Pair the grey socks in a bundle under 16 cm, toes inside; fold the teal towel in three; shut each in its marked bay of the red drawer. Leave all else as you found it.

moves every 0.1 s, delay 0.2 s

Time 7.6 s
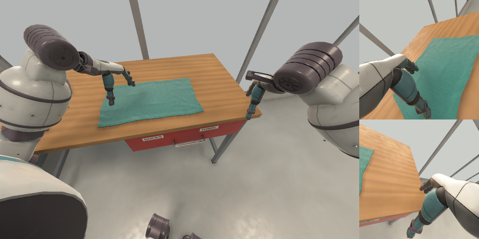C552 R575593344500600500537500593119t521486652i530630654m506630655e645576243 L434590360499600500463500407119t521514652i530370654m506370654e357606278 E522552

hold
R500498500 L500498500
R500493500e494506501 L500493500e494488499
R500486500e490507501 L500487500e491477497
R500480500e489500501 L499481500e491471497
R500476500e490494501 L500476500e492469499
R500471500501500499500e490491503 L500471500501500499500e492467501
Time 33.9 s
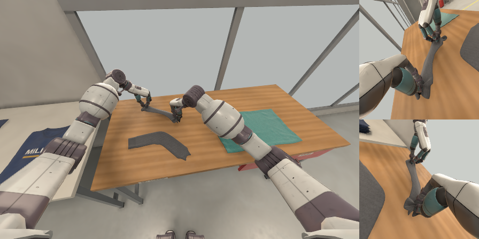C548 R495644380500600500437500577000t521545654i530565655m506564653e600622296 L437645404500600500406500465000t520452654i531436655m506437654e386612297 E500549

R506496458499494500500 L499496446499494499500
R506496458499494500500e521499485 L499496446499494499500
R505497459499494500500 L498498447499495500500
R504501460499495499500 L498502449499495500500
R502508464499496499500 L497508455499496499500
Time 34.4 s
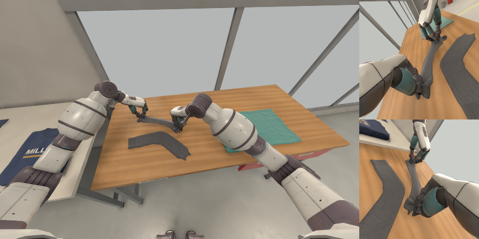C548 R498642358500600501429499570000t521545654i530565655m506564653e611623287 L437643376499600501410500456000t520451654i531436655m506437654e370618272 E500549

R500514469499497500500 L496514462499497499500
R499519475499498500500 L496519471
R497522480 L496522478
R497523483 L496523482
R497522484 L496523485
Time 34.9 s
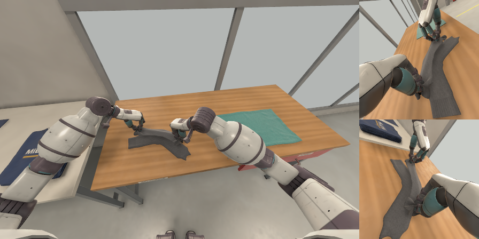C548 R497651343500600500426500567000t521545654i530565655m506564653e615627277 L435651359500600501412500452000t519451654i531436655m506437654e362619253 E500549

R497521486 L497521486499500500500
R497518489i498472487m501490495 L497517488t507459481i498525488
R499511493t503527489i499483492m501497497 L498510493t505472488i498515493m500503497
Rt501503497i500504498m500511500 Lt503498497i499494499m500488500
Rt500487499i499518499m500515500 Lt502517499i500481499m500478501
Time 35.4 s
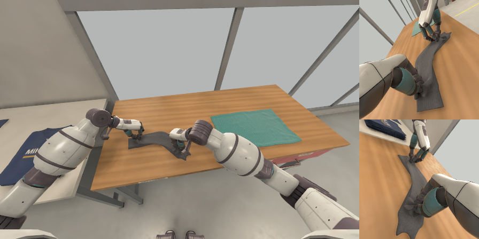C548 R496659338500600500426500567000t521545654i530565656m506564653e616630271 L434659353500600500412500452000t519451654i530435655m506437654e360620245 E500549

Rt500483500i499521500m500518501 Lt503521500i501479500m500479501
Rt500481501i499520499m500515501 Lt501521501i501482500
Rt500492501i500508500m500508501 Lt500508500i500493500m500496500
Rt500498501i501500500 Lt500501500i500499500
Rt500502500 Li500501500
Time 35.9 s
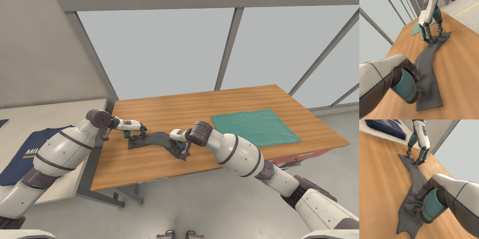C548 R496659338500600500426500567038t521528653i529588654m506586654e616630271 L434659353500600500412500452037t521471653i530413654m506414654e360620245 E500549

Ri500498500 Li500501500
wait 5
R499499501
hold
hold
hold
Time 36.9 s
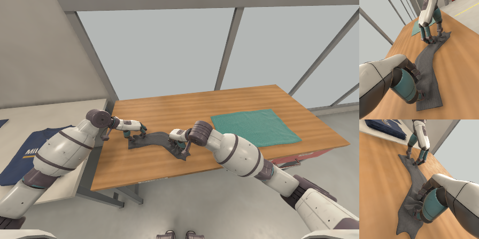C548 R496659338500600500426500567035t521530653i530586655m506586654e616630271 L434659353500600500412500452036t521470653i530414655m506414654e360620245 E500549

hold
R501493500t500496500i500504500m500504500 L500491500t500504500i500497500m500496500
R500486500500499500500t500492500i500507500m500507500 L500480500500499500500t500507500i500493500m500493500
R499477501t500489500i500510500m500510500 L498469503t500510500i500490500m500490500
R496474502500498500500t500489500i500511500m500511500 L496465508500498500500t500509500i500491500m500491500
R489477508500493500500t500489500i500511500m500511500 L491465519500494500500
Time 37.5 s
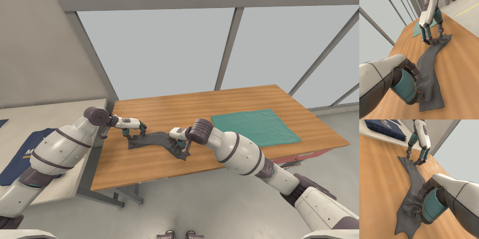C548 R496652338500600500425500566052t521522653i530594655m506594654e616629273 L433650354500600500413500451052t521478653i530406655m506406654e359618247 E500549

R483485513499489500500t500490500i500510500m500510500 L486470530500491500500
R479492516499487500500 L482475539500488500500
R479497517500486500500 L480477543500487500500
R478499517500485500500 L480478544500487500500
R479499516500485501500 L480477543500487500500
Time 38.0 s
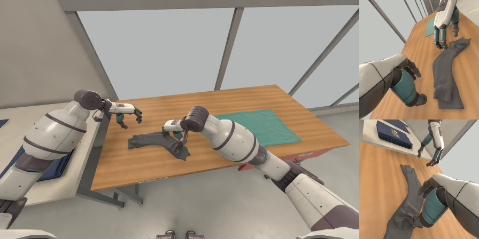C548 R486646345501600500413500549074t521511653i530606655m506606654e609625286 L425635372500600500424500435060t521482653i530402655m506402654e359614259 E500549

R479499516500486501500 L480478543500486500500
R480501516500487500500 L480478543501486500500
R482506513499488500500 L481479542501487501500
R486512510500491501500 L482481538501489501500
R493515505500495501500 L487486529501491501500
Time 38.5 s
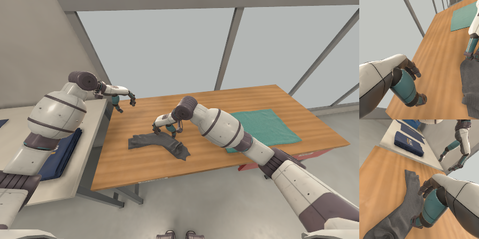C548 R476648353501600500403501526075t521510653i530606655m506606654e599621298 L414623395500600499441499419060t521482653i530402655m506402654e364609275 E500549

R498514502 L491490519501494501500
R500508500 L496494510501497501500
hold
L500500500501499500500
hold
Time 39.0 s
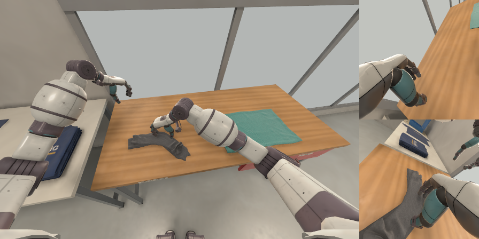C548 R474652354500600500403500523075t521510653i530606655m506606654e597623297 L411620402500600499448499415060t521482653i530402655m506402654e366606282 E500549

hold
R500501500
R500506499
R500512499
R499515499
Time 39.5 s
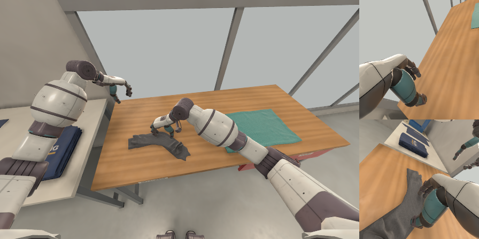C548 R474653354500600500403500523075t521510653i530606655m506606654e597623297 L411620402500600500448500414060t521482653i530402655m506402654e366607281 E500549

R499515499500501500500
R500510499
R500506499
R500504500
R500505499
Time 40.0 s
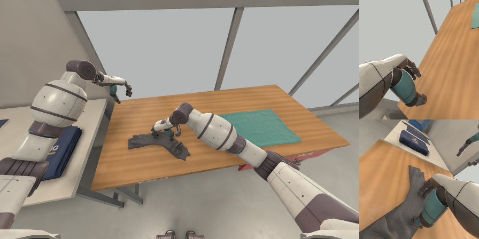C548 R474659353500600500403500524075t521510653i530606655m506606654e597625295 L411620402500600500448500414060t521482653i530402655m506402654e366607281 E500549

R500504500
R500504500t500504500i500498500m500498500
Rt500507500i500495500m500495500
hold
Rt500505500i500495500m500495500
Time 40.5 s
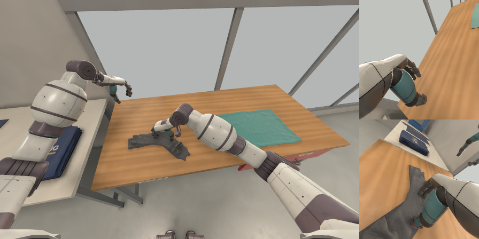C548 R474660353499600500403499524069t521514653i530604655m506604654e597626294 L411620402500600500448500414060t521482653i530402655m506402654e366607281 E500549

R501504500t500504500i500495500m500495500
Rt500504500i500495500
Ri500495500m500496500
Rt500504500i500495500m500496500
Rt500504500i500495500m500496500
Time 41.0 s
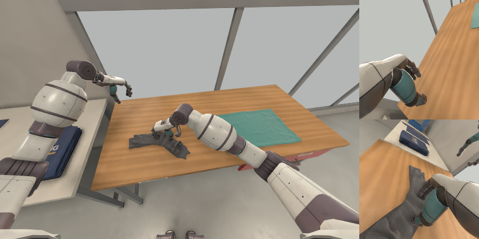C548 R474660353499600500403499524061t521517653i530599655m506599654e597626294 L411620402500600500448500414060t521482653i530402655m506402654e366607281 E500549

Rt500504500i500495500m500496500
Rt500504500i500495500m500496501
Rt500504500i500495500m500496501
Rt500504500i500495500m500496500
R501504499t500504500i500495500m500495500
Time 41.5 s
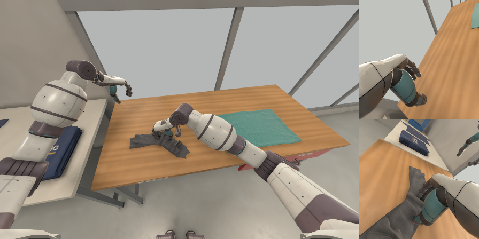C548 R474660353499600500403499524052t521521653i529594655m506593655e597625294 L411620402500600500448500414060t521482653i530402655m506402654e366607281 E500549

Rt500504500i500495500m500495500
Rt500505500i500495500m500495500
Ri500495500m500495500
Rt501505500i501495500m500495500
Rt501505500i501494500m500495500
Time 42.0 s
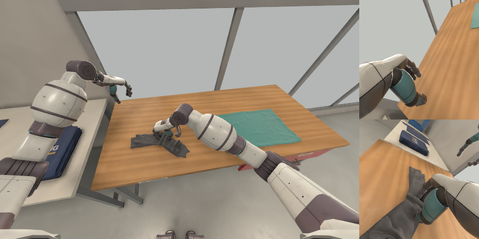C548 R474660353499600500403499524040t521526653i529587655m506586654e597625294 L411620402500600500448500414060t521482653i530402655m506402654e366607281 E500549

Rt500505500i500494500m500495500
Rt500505500i500494500m500495500
R501504500t500505500i500494500m500495500
Rt500506500i500494500m500495500
Rt500506500i500494500m500495501
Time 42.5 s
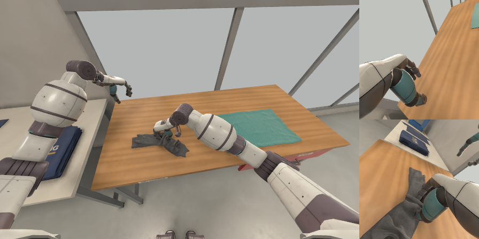C548 R474660353500600500403499524028t521531654i530580655m506579654e597625294 L411620402500600500448500414060t521482653i530402655m506402654e366607281 E500549

Rt500506499i500493499m500495500
Rt500507500i500493500m500495500
Ri500494500m500494500
Rt501506500i500494500m500495500
Rt501508499i500492499m500494500
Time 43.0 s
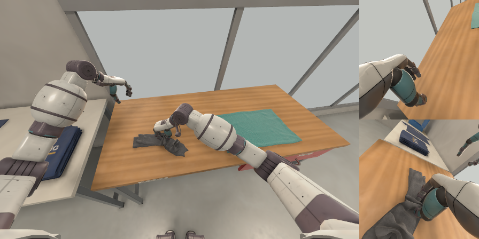C548 R474660353500600500403500524014t521538654i530573655m506572655e597625295 L411620402500600500448500414060t521482653i530402655m506402654e366607281 E500549

R501504500t501508499i500492499m500494499
Rt501503499i500497499m500494499
Rm500494499
Rt501510497i499492497m500497498
Rt503525492i499483494m501494496
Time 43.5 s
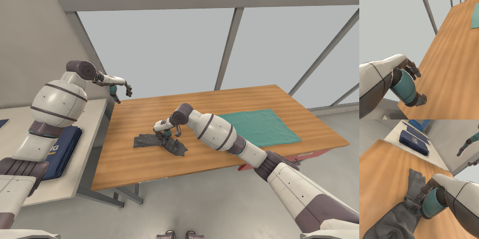C548 R474660353500600500403500524009t520538654i530569655m505566655e597625295 L411620402500600500448500414060t521482653i530402655m506402654e366607281 E500549

Rt505538486i499475490m501490494
Rt506541483i499474488m501488494
hold
Rm501487494
Rt507540483i500474488
hold
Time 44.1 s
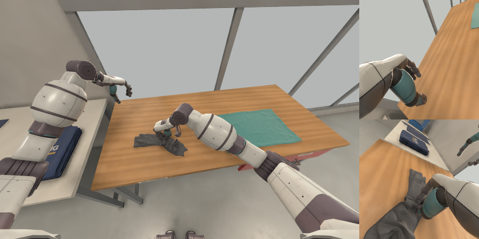C548 R474660353500600500403500524004t520541654i529565655m506566655e597625295 L411620402500600500448500414060t521482653i530402655m506402654e366607281 E500549

Rm502486493
Rt506541482
hold
R500500500
R500494500
R500486499t506541483
R500472499
R500459500
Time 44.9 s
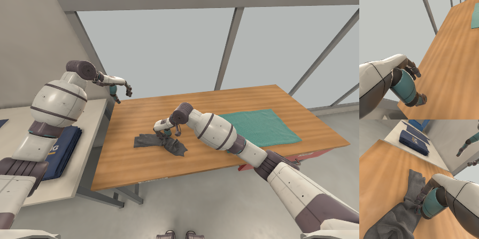C548 R474657353500600500403500524004t520541654i529565655m506567655e597624295 L411620402500600500448500414060t521482653i530402655m506402654e366607281 E500549

R501452500i499473488
R502451499i499473487
R507452497t506541482
R514454496m501485493
R523460493
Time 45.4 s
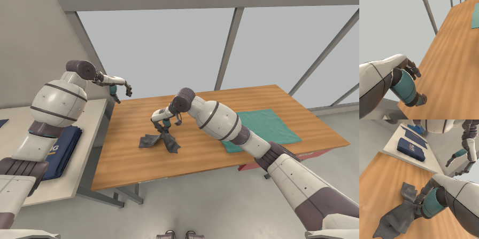C548 R477630352500600500403500524004t520541654i530565655m506567655e598617303 L411620402500600500448500414060t521482653i530402655m506402654e366607281 E500549

R531465491
R536472489
R539478488
R541482488
R542484488
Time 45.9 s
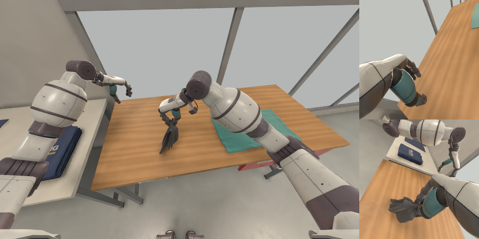C548 R494614347500600501403500524004t520541654i530565655m508566655e611609301 L411620402500600500448500414060t521482653i530402655m506402654e366607281 E500549

R542485488
R542485487
R542485487
R541485488
R535488490
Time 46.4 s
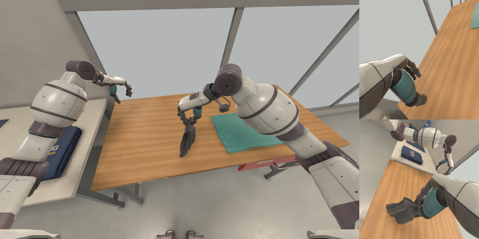C548 R516606340500600501403500524004t520541654i530565655m508566655e630602291 L411620402500600500448500414060t521482653i530402655m506402654e366607281 E500549

R526491492
R516495496
hold
hold
hold
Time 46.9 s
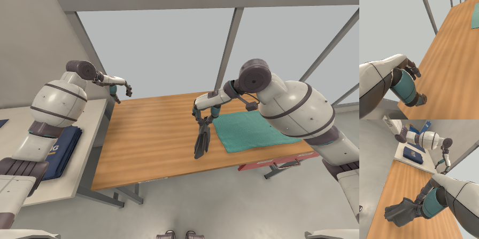C548 R526602337500600500403500524004t520541654i530565655m508566655e639597283 L411620402500600500448500414060t521482653i530402655m506402654e366607281 E500549

R500500500
hold
hold
R495506504
R490513509
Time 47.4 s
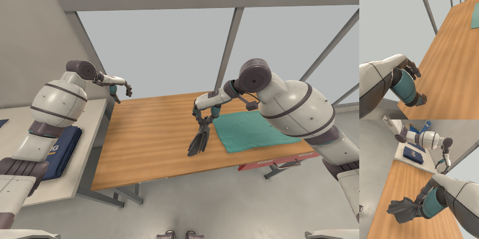C548 R526602337500600500403500524004t520541654i530565655m508566655e639597283 L411620402500600500448500414060t521482653i530402655m506402654e366607281 E500549

R486518513
R485520515
R483521515
R483522514
R483521514
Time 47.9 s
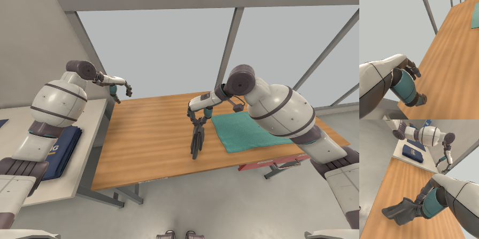C548 R519611344500600499403500524004t520541654i530565655m508566655e632602287 L411620402500600500448500414060t521482653i530402655m506402654e366607281 E500549

R484521515
R484521515
R484521515
R483521515
R483521515
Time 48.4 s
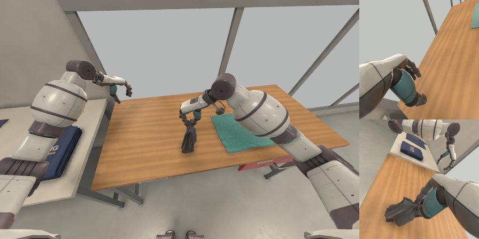C548 R510623352500600499403500524004t520541654i530564655m508566655e624608291 L411620402500600500448500414060t521482653i530402655m506402654e366607281 E500549

R484522514
R484521514
R486518512
R489514510
R494507505
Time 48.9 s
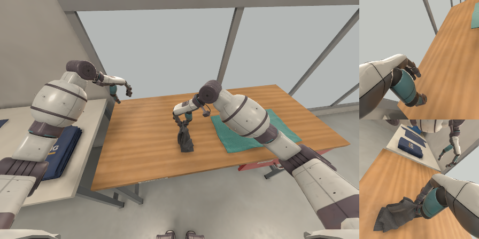C548 R501634360500600499403501524004t520541654i530564655m508566655e615613295 L411620402500600500448500414060t521482653i530402655m506402654e366607281 E500549

R498502501
hold
hold
hold
hold
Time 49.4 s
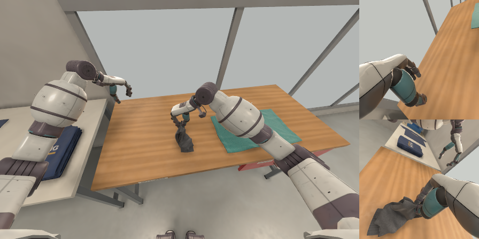C548 R500636361500600500403500524004t520541654i530564655m508566655e613614295 L411620402500600500448500414060t521482653i530402655m506402654e366607281 E500549

R501502498501503500500
R503504494501507501500
R504506490501511502500
R505506489502513502500t506542482
R505507488502514501500
R505508488502514501500
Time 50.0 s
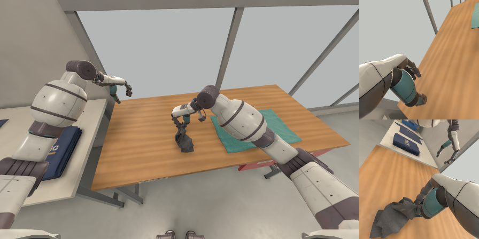C548 R501638357498600502408498538004t520541654i530564655m508567656e617617289 L411620402500600500448500414060t521482653i530402655m506402654e366607281 E500549

R504508488502514502500
R505508488502514502500
R505508488502514501500
R505508488502514501500
R505508488502515502500
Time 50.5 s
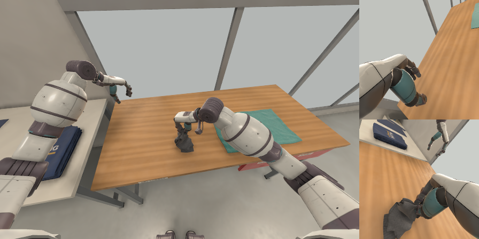C548 R504642351496600506421494561003t518541654i530564655m508567656e620623277 L411620402500600500448500414060t521482653i530402655m506402654e366607281 E500549

R505508488502515502500
R504509487502514501500
R504508488502514501500
R504508488502514501500
R505508488502514501500
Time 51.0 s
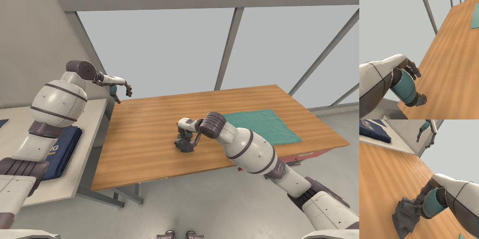C548 R506646346495599509438489578003t517541654i530564655m508567656e620630265 L411620402500600500448500414060t521482653i530402655m506402654e366607281 E500549

R504508488502514501500
R504508488502514501500
R503507490501512501500
R502505492501509500500t509541483i498476488
R501503496t508529489i499487493m498493494
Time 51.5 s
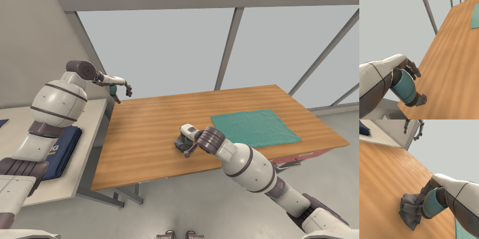C548 R508649340494599514461485591003t516542653i530563655m508567656e616638253 L411620402500600500448500414060t521482653i530402655m506402654e366607281 E500549

Rt506505497i500508499m498509498
Rt505487500i499522501m498517499
Rt505484500i500521500m500517499
R500500500t503482501i500521500m500515500
Rt501493500i500509499m500506499
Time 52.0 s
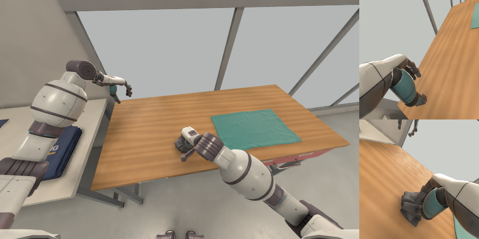C548 R509650338495599515466485593020t520538653i530577655m506580655e615639251 L411620402500600500448500414060t521482653i530402655m506402654e366607281 E500549

Rt500499500i500502500m500502500
Rm500499500
hold
Ri500499500
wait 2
R500490500t500496500i500504500m500504500
R500479500500501500500t500492500i500508500m500508500
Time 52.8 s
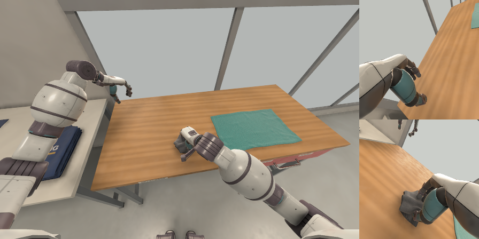C548 R509650338495599515466485593040t522527653i530588655m506589654e615639251 L411620402500600500448500414060t521482653i530402655m506402654e366607281 E500549

R502469504t500491500i500509500m500509500e497495520
R506465509499502500500e498492526
R515468521497504500500
R522475532496507500500
R527481540496508499500
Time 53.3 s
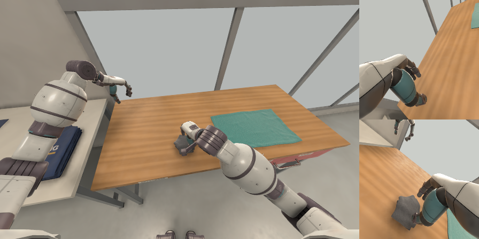C548 R512636342496599513469486594059t521518653i530598655m506598654e614636261 L411619402500600500448500414060t521482653i530402655m506402654e366607281 E500549

R529484542497509499500
R530485543497509499500
R530486543496509499500
R530486543496509499500
R530486542497509500500
